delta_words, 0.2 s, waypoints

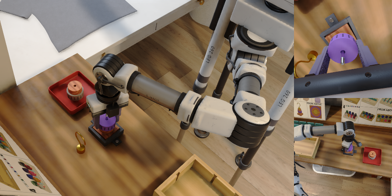R -19 884 620, 0 100 0, 88 0 48, 54. Base. Camera 1784, 9 77 63, 99 -12 0

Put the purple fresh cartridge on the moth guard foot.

R right 0 tipaway 0 open 22 B500499500
